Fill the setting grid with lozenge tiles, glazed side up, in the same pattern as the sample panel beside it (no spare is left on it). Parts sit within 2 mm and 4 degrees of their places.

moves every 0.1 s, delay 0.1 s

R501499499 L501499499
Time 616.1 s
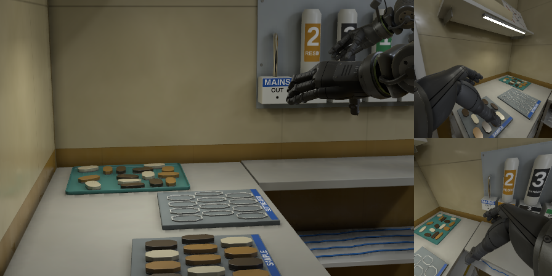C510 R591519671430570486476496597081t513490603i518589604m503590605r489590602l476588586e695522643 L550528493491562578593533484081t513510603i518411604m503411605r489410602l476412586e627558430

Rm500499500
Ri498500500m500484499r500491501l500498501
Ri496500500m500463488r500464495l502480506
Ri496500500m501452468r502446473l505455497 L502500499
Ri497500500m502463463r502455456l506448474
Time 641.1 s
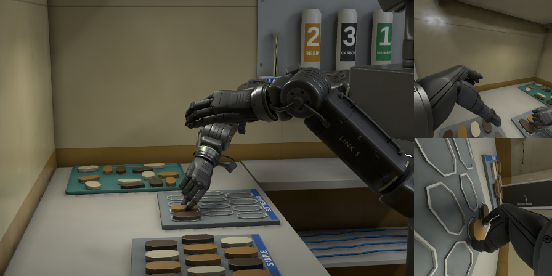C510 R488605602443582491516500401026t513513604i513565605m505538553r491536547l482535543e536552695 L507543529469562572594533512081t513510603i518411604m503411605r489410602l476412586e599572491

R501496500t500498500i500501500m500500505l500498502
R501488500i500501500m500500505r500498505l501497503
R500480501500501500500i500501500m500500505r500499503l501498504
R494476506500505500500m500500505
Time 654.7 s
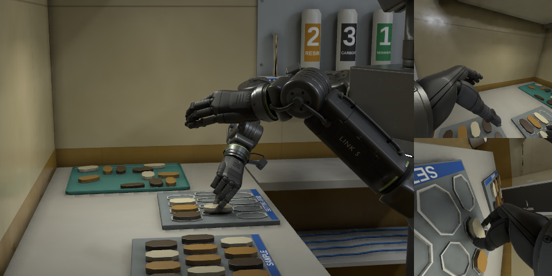C510 R507604597447584492514500401015t512520604i512557606m506538552r491535547l482535543e536551695 L507543528469562572594533512081t513510603i518411604m503411605r489410602l476412586e599572491

R501506500t500499500i500501500
Rt500498500i500502500
Rt500498500i500502500
Rt500497500i500503500
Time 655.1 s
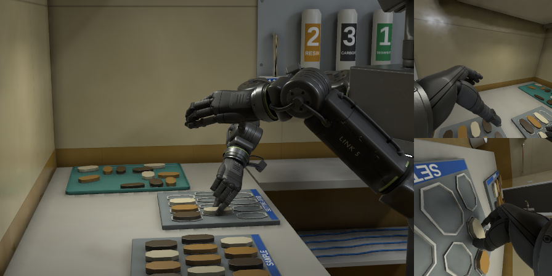C510 R507605597447584492515500401018t512518605i512559606m506538552r491535547l482535543e536551695 L507543528469562572594533512081t513510603i518411604m503411605r489410602l476412586e599572491

R501499500t500496500i500506500m500499504r500500502l500499503
R501496500t500498500m500500505r500499503
R501488500i500503500m500500505r500497504l500498505
R501481500m500500505r500499505l500499503
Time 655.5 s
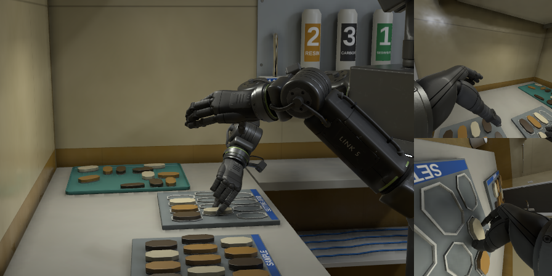C510 R507605597447584492515500401024t512515605i512564606m506537556r491535550l482534545e536551695 L507543528469562572594533512081t513510603i518411604m503411605r489410602l476412586e599572491

R501483500m500500505l500500502
Rr500501503l501500501
Rr500500502l501500501
hold
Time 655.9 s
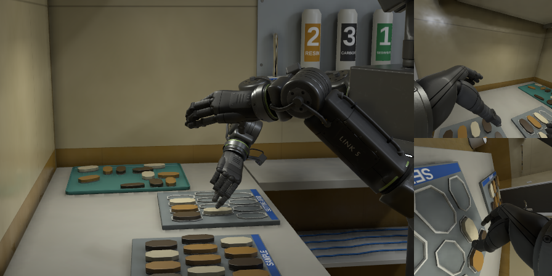C510 R507601597447585492515500401024t512515605i512565606m506537562r491534554l482533548e537549696 L507543528469562572594533512081t513510603i518411604m503411605r489410602l476412586e599572491

R501498499r500500501l500500501
Rl500500501
hold
R501498501t500498500i500501500
R497493509501500499500t500493500i500507500l500500501
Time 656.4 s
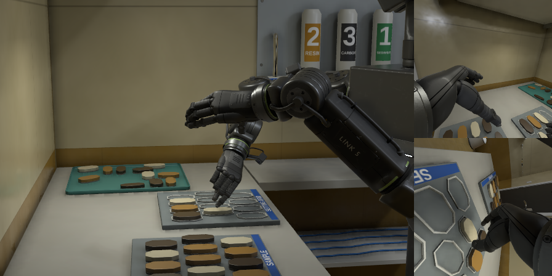C510 R507600597447585492515500401025t512514605i512565606m506537562r492534555l482533549e537549696 L507543528469562572594533512081t513510603i518411604m503411605r489410602l476412586e599572491

R492487520501500497500t500487500i500512500
R487485531501501496500t500484500i500516500
R484486540500501496500i500511499
R480490548500501497500
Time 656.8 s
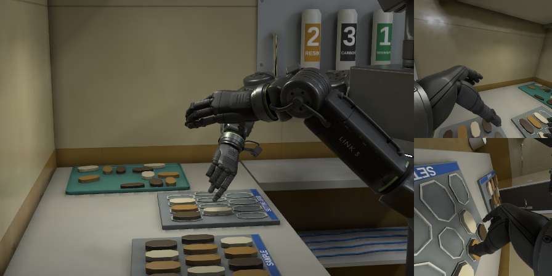C510 R504597605450586493514500401047t512499605i512581606m506537562r492534555l482533550e542545701 L507543529469562572594533512081t513510603i518411604m503411605r489410602l476412586e599572491

R477493554500501497500
R475496559t501499500
R474497563
R473499565e528488513
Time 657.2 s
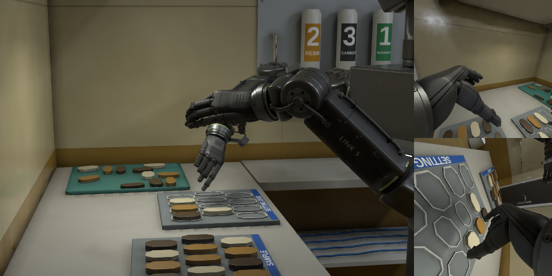C510 R496595623453588493514500401050t513497605i512582605m506537562r492534555l482533550e553538707 L507543529469562572594533512081t513510603i518411604m503411605r489410602l476412586e599572491

R472501567e525493511
R472503567500501502500e521499509
R473504566e517501507
R475506564500501504500
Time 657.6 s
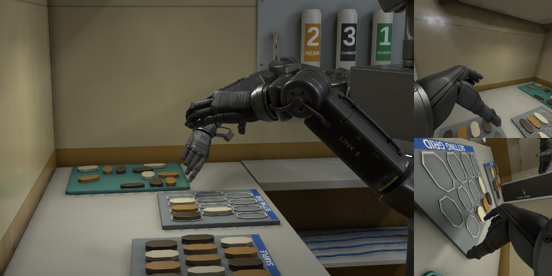C510 R486596644452587494513500401051t513496605i512582605m506537562r492534555l482533550e560536711 L507542529469562572594533512081t513510603i518411604m503411605r489410602l476412586e599572491

R476508561500500504500
R478510557500500505500
R481512551500501506500
R484516544500501506500
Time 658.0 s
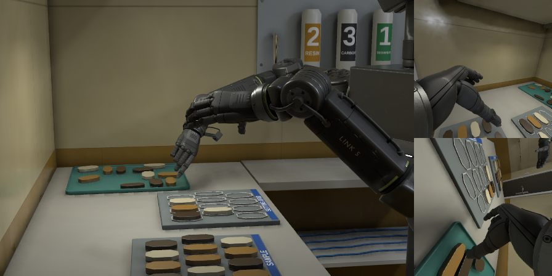C510 R479599662448585493513499401051t513496605i512582605m506537562r492534555l482533550e562538712 L507543529469562572594533512081t513510603i518411604m503411605r489410602l476412586e599572491

R487518536500501506500
R492514524
R496508513501500503500
hold
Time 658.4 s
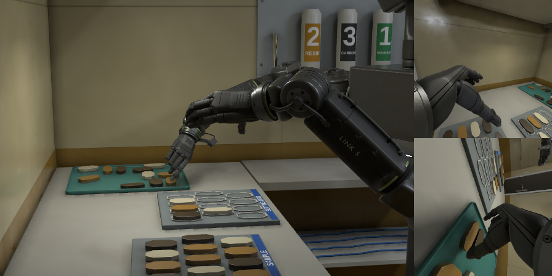C510 R475604672444582493512500401051t513496605i512582605m506537562r492534555l482533550e562540712 L507543529469562572594533512081t513510603i518411604m503411605r489410602l476412586e599572491

hold
hold
hold
R501506500t500502500i501496500
R501512500t500504500i501494500
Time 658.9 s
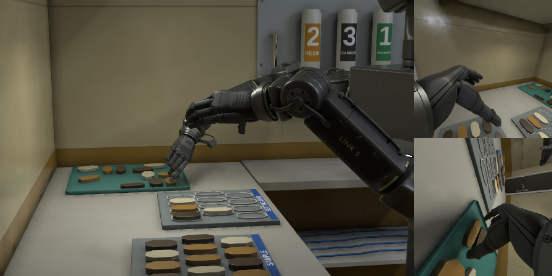C510 R474605672443582493512500401050t513497605i512581605m506537562r492534555l482533550e561540711 L507543529469562572594533512081t513510603i518411604m503411605r489410602l476412586e599572491

Rt500504500i500494500
Rt500504500i500494500
Rt500501500i500497500
R501497499t500506501i500492501m500499499r500500499l501500499
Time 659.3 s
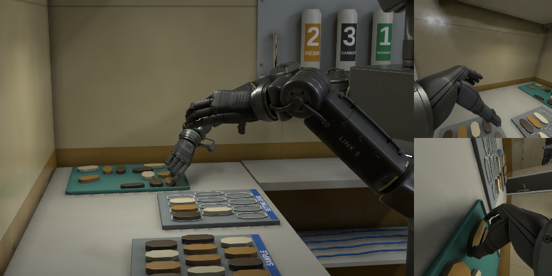C510 R474608672443582493512500401045t512499604i513576605m506537562r492534555l482533550e561541711 L507543529469562572594533512081t513510603i518411604m503411605r489410602l476412586e599572491

R501489500t501511501i501488501m500500497r500500497l501500498
R502479499500499500500
R505474492500495502500t501512501i501489500m500500497l501500498
R510474485499490503500t500512501m500500497r500500498l500500498
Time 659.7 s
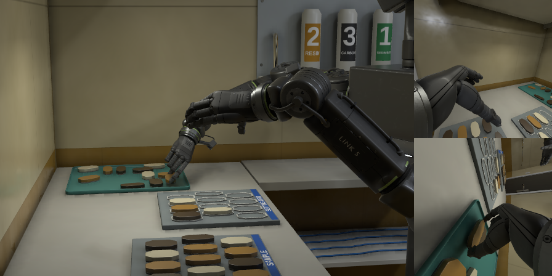C510 R475603672443582493514500401044t513500605i513574606m506537559r492534553l482533548e562540712 L507543529469562572594533512081t513510603i518411604m503411605r489410602l476412586e599572491

R514479476499484505500r500500498
R518484469499479505500m500500497r500500498l500500498
R521489463499476504500
R523492459498474504500m500500498r500500498l500501498
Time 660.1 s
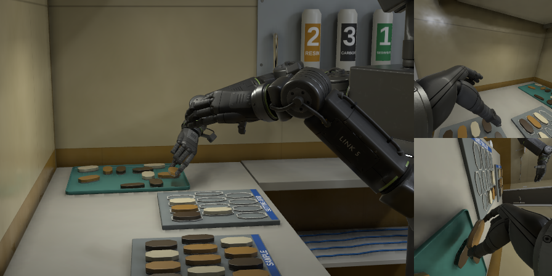C510 R480597661442579478536501407044t513500605i513575606m506537555r492534550l482533546e563540712 L507543529469562572594533512081t513510603i518411604m503411605r489410602l476412586e599572491

R525494454498472503500m500500498r500500498
R526495451498470502500
R527497449499468501500m500501498r500501498l500501498
R527499448500467500500
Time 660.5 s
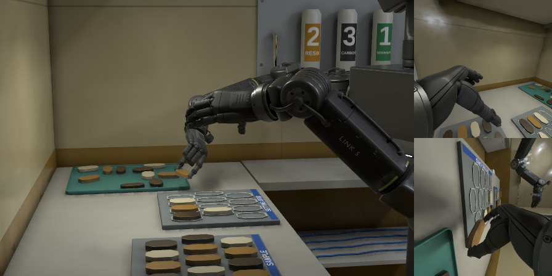C510 R489596645451577459564501423044t513500605i513575606m506538553r492534548l482535544e559541710 L507543529469562572594533512081t513510603i518411604m503411605r489410602l476412586e599572491

R526501448500465500500
R526502448501463499500
R525504450502462499500
R523505452503460498500r500501499
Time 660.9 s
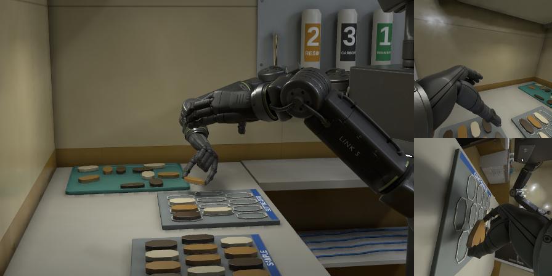C510 R497597629471578445589501454044t513500605i513575606m506538553r492535547l482535543e548543705 L507543529469562572594533512081t513510603i518411604m503411605r489410602l476412586e599572491

R521507455503459498500
R519509458504459498500e451509458
R516512465504463499500e454497457
R512513472504468500500e459483456 Le500499500
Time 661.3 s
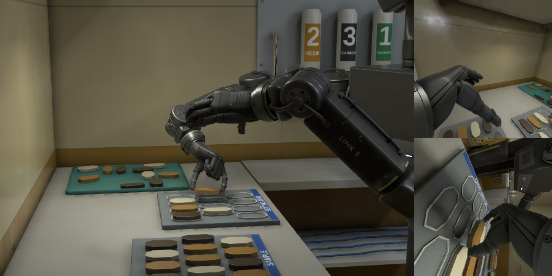C510 R503600617495580440600500491044t513500605i513575606m506538553r492535547l482535543e533546692 L507543529469562572594533512081t513510603i518411604m503411605r489410602l476412586e599572491

R508512480504475501500e467476460 Le500499499
R505507489503484501500e479481473
Re489487484
hold
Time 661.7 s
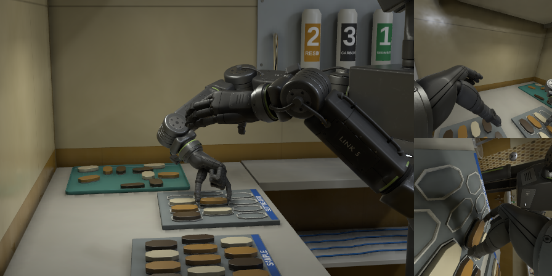C510 R505603612508582443599500514044t513500605i513575606m506538553r492535547l482535543e525540683 L507543528469562572594533512081t513510603i518411604m503411605r489410602l476412586e600572491

hold
hold
hold
hold
R502503500t501507500i500494500
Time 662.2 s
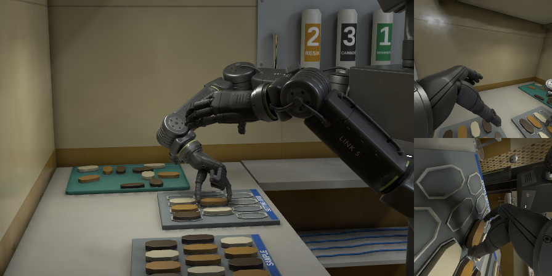C510 R505603612508582443599500514044t513500605i513575606m506538553r492535547l482535543e525539682 L507543529469562572594533512081t513510603i518411604m503411605r489410602l476412586e600572491

R503506500t500501500i500499500
Rt500499500i500501500
Rt500498500i500501500
Rt500498500i500502500
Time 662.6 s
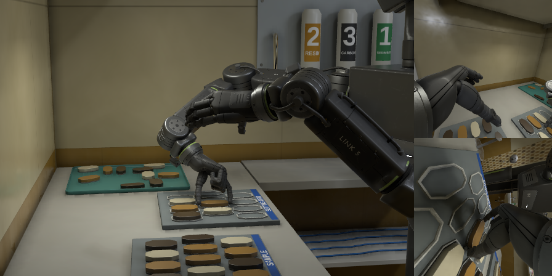C510 R506605612508582443599500514047t513498605i513576605m506538553r492535547l482535543e524539682 L507543529469562572594533512081t513510603i518411604m503411605r489410602l476412586e600572491

Rt500498500i500502500
R501499500
R501496499i500504500m500499504r500500501l500499503
R501488499t500501500m500498506r500499505
R501481500i500503500m500499507r500499504l501498505e501488500
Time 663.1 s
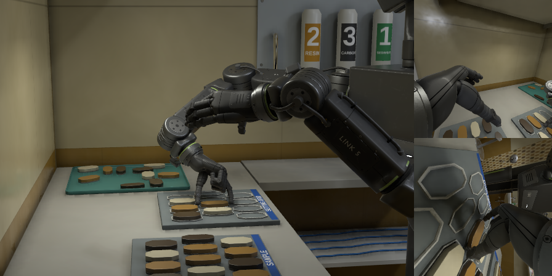C510 R506604612508582443599500514050t513496605i513581605m506537556r492535548l481534545e525539682 L507543529469562572594533512081t513510603i518411604m503411605r489410602l476412586e600572491

R501483500m500500505r500498504l500500503
R501488500m500500504r500499504l500500502
Rr500500504l500500501
Rl500500501
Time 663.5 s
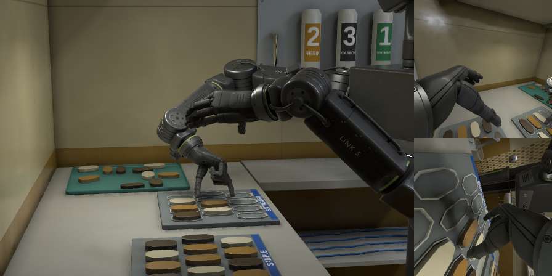C510 R506600612508582443599501514049t513497605i513582605m506536561r492533554l482534548e525536683 L507543529469562572594533512081t513510603i518411604m503411605r489410602l476412586e600572491

Rt500499500l501499502
hold
R502499500500502500500t500503500i500497500
R500495503500510500500t500509500i500492500
R498491507500519500500t500512500i500489500e516508522
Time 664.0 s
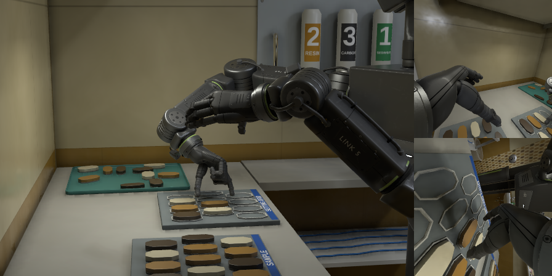C510 R506600612506582443599500512045t513500605i513578606m506536562r492534555l482533550e525536683 L507543528469562572594533512081t513510603i518411604m503411605r489410602l476412586e600572491

R496488511501529500500t500511500i500489500
R495489514501536500500t500503500i500496500
R493491516500540500500t501514499i501486499m500500499r500500499l500500499
R492493517500541500500t500501500i500498500m500500501r500500501l500500501
